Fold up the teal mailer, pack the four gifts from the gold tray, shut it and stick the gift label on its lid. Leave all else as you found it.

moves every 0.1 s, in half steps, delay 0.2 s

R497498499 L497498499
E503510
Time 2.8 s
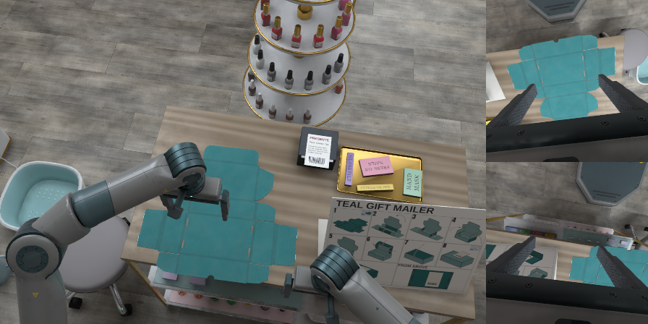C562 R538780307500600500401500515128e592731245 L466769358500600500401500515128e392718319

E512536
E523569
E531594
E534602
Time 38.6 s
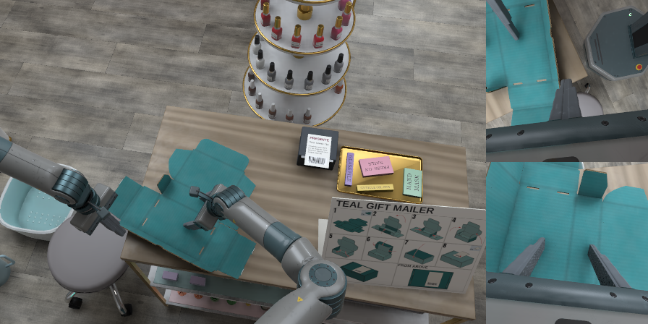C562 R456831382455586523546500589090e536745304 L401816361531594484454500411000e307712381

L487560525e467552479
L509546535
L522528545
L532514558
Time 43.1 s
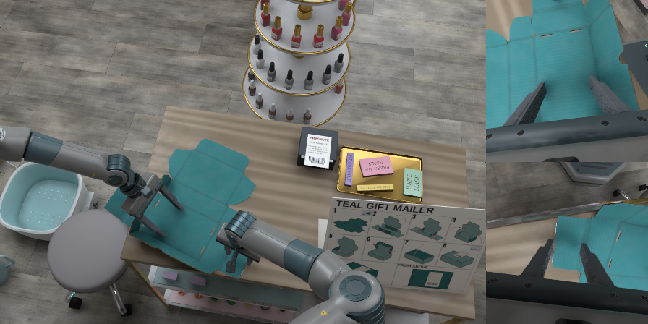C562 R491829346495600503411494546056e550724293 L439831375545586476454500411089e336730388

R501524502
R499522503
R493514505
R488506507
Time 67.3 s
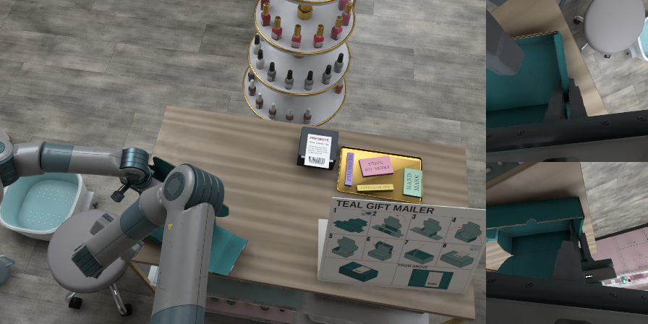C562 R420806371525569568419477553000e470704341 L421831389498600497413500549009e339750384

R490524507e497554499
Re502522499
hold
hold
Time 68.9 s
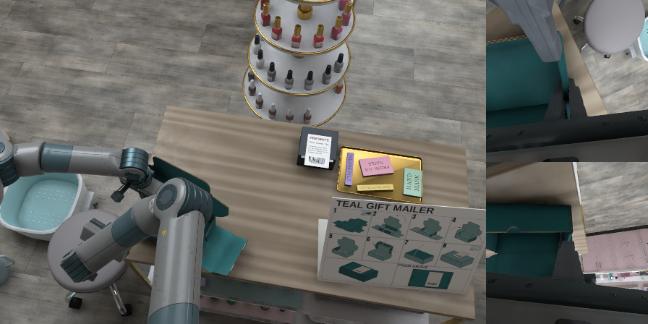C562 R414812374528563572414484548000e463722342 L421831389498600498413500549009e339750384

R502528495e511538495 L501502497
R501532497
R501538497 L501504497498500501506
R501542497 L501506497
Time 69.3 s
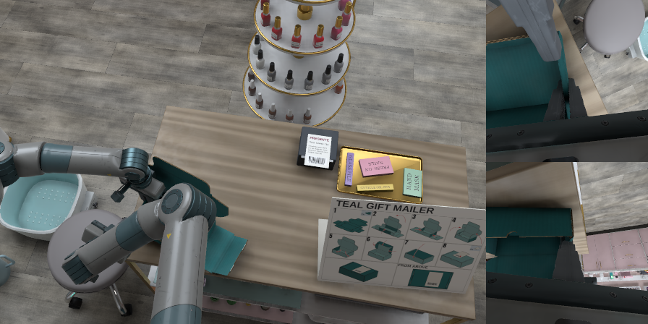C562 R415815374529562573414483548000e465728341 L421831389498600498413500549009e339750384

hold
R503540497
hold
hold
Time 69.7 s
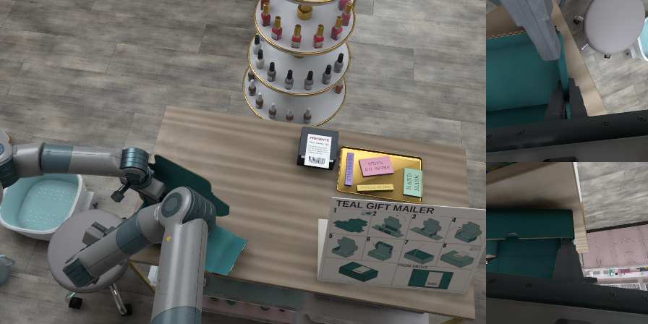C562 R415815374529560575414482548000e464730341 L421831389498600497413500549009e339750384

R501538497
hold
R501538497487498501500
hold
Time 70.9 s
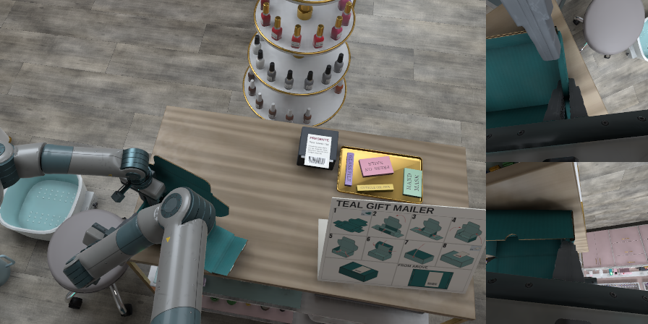C562 R415816374529559575414483548000e464730341 L421832389498600497413499549009e339751384

L502506499499500498506
hold
hold
L500504500500500500500
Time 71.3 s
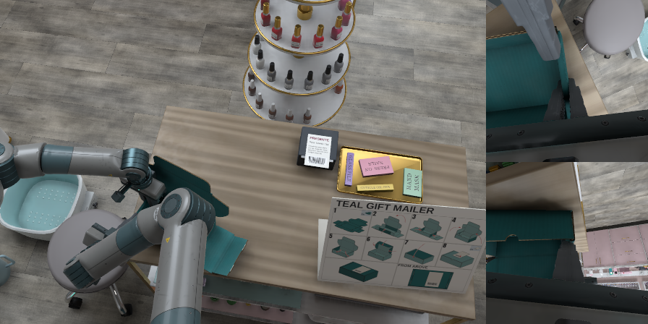C562 R415816373529559575414482548000e464730341 L421832389498600497413499549010e340751384

hold
hold
hold
hold
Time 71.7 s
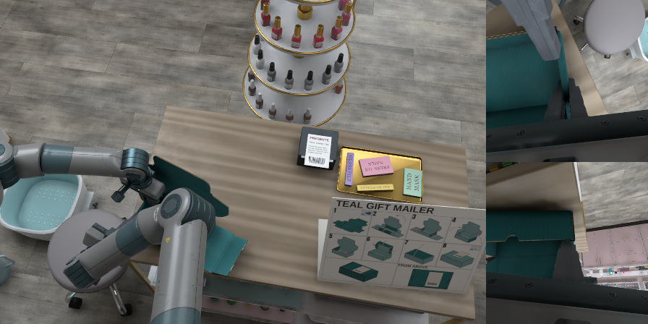C562 R415816373529559575414482548000e464730341 L421832389498600497413499549010e339751384

R501544497
L502504499
R501546497 L502506499
R501548497
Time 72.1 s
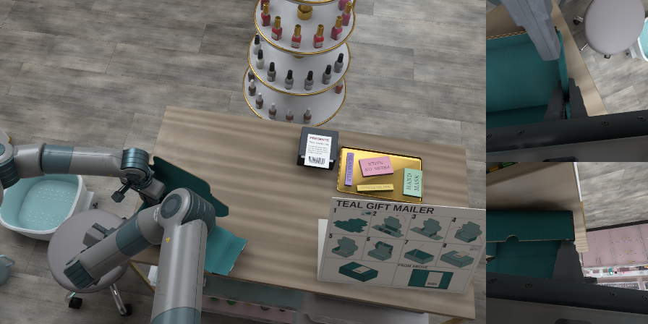C562 R415816373529559575414482548000e464730341 L421832389498600497413499549010e339751384

hold
hold
hold
hold
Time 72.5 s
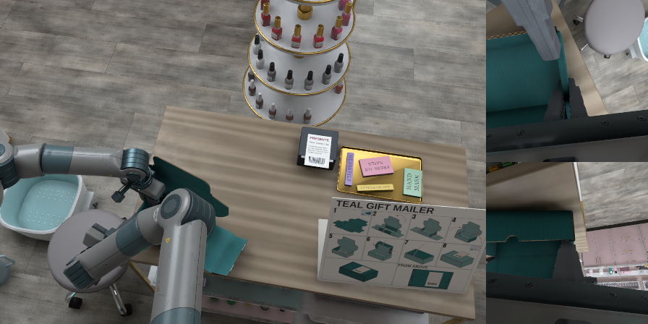C562 R415816373529559575414482548000e464731341 L421832389498600497413499549010e340751384

hold
L502506499499500498490
hold
hold
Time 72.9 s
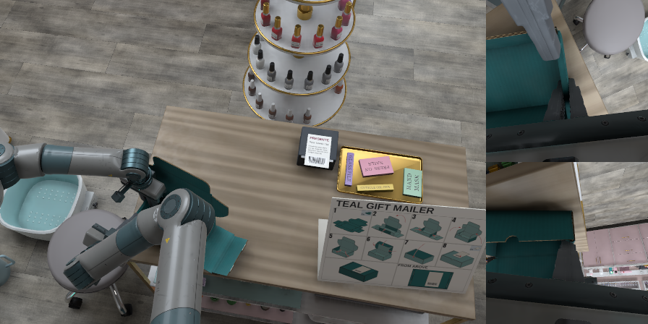C562 R415816373529559576414482548000e464731341 L421832389498600497413499549010e340751384

hold
L502506499500500500500
hold
hold
R501524497
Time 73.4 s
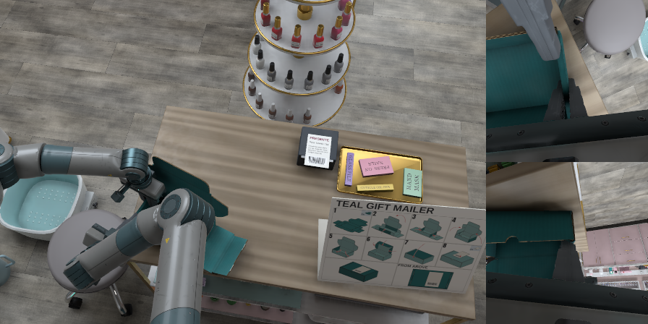C562 R415816374529559576414482548000e464731341 L421832389498600497413500549009e339751383

R503500497
R503474492 L501504497
R510448487488498503500 L499502498
R533426470486498508500 L499502498
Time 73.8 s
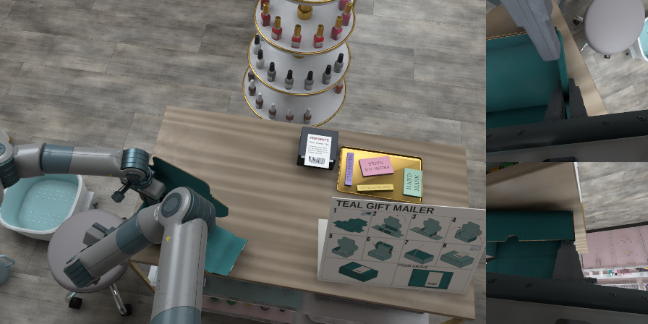C562 R415816374529561574414483548000e464730341 L421832389498600497413499549009e339751384

R562424453479496516500
R592442445471494524500
R610460443466492528500
R621476443464490529500
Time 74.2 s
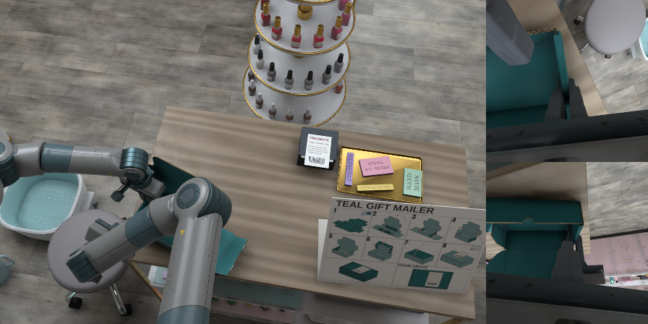C562 R421806369524569568414483548000e473720341 L421832389498600497413500549009e339751384

R625488441465490530500
R627498447469488535500e719450376
R627504451474488540500
R631512456476488541500
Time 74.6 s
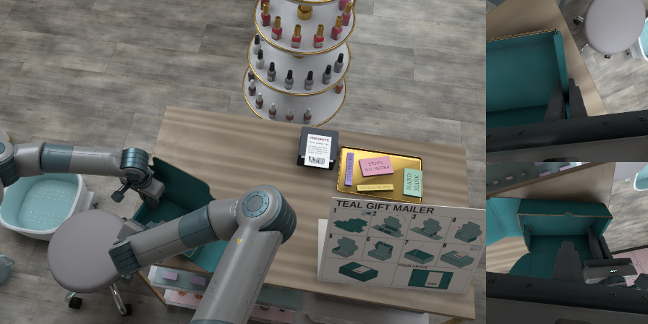C562 R440802360509584554414479547000e506710331 L421832389498600497413500549009e339751384

R637520458475486543500
R636526462477486543500e646474319
R630526467483488540500e609466339
R620526470486488539500e571458373
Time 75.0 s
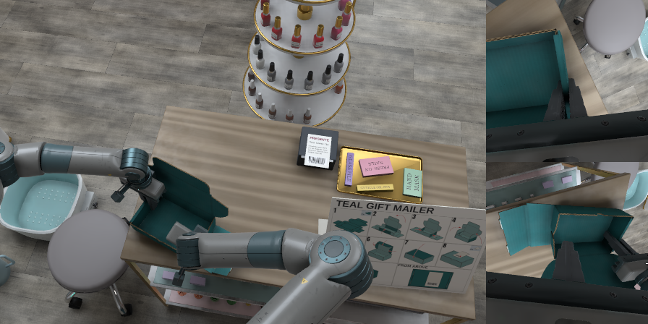C562 R462805353485590541417466545000e540705306 L421832389498600497413500549009e339750383

R606524473492490532500e542458410
R596522480496494526500e528470433
R587524484500496520500e530512434
R581530485501496517500e542562416
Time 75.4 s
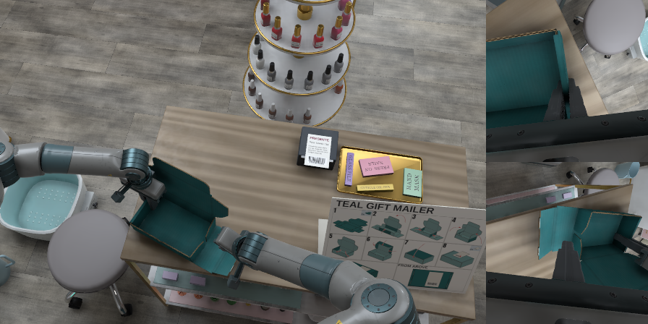C562 R482809348464588532423453542000e555699282 L421832389498600497413500549009e339750383

R573552483500494520500
R565576485499492522500
R548588490501492522500
R525588498503496516500e507630460
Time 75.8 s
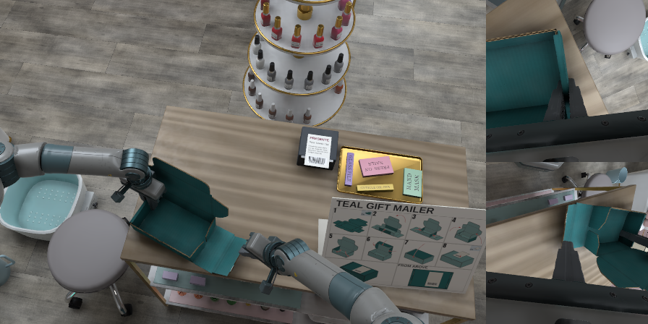C562 R496817346453583530428444541000e562711266 L421832389498600497413500549009e339751383

R508566499504498509500e499600477
R502538499e497558488
hold
R497504499
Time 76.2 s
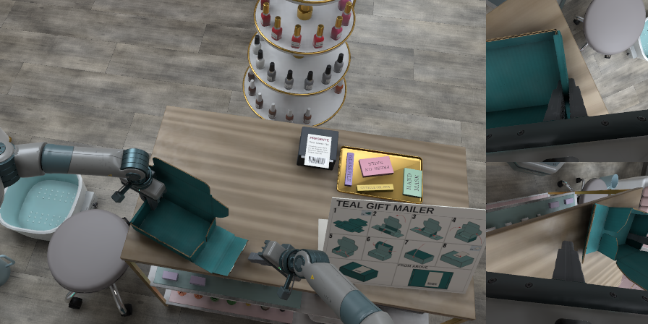C562 R500829345446579529431438539000e563726261 L421832389498600497413500549009e339751383

hold
hold
hold
hold
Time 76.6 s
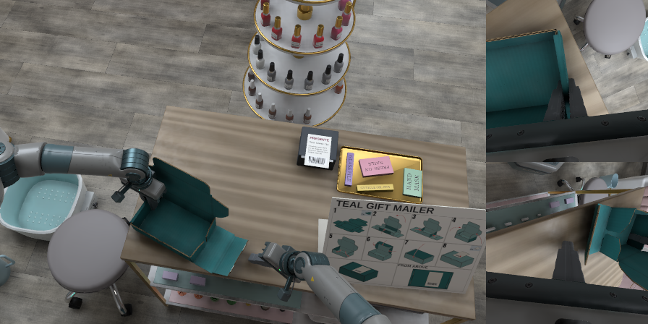C562 R500830345446579530431438538000e563729260 L421832389498600497413500549009e339750383

R496498500
R494498501
hold
hold
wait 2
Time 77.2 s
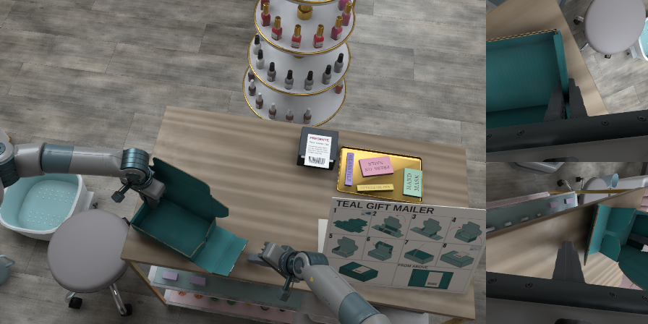C562 R499830345446579530431438538000e563728260 L421832389498600497413500549009e339750383

R479500507502500504500
R461500517502502506500
R452492521
R457480521
R466464517503500501500
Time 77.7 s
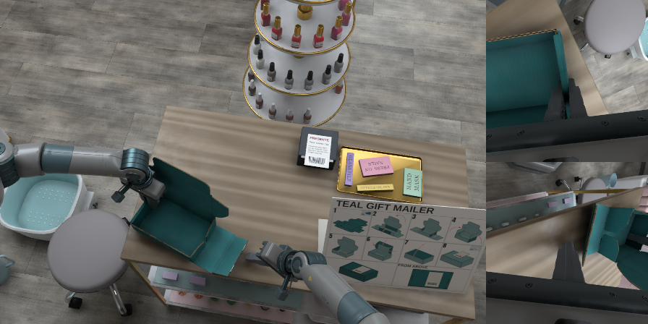C562 R497830347445578531432437538000e563729262 L421832389498600497413500549009e339750383

R472454512
R476450510
R476450510500500500520e496468521
R476456510
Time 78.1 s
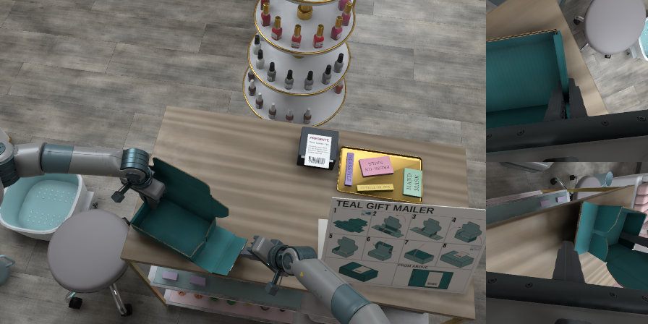C562 R491826350444577532433436538000e562727265 L421832389498600497413500549009e339750383

R476462510500500500540
R472468512500500500522
R466472517500500500514
R450480526
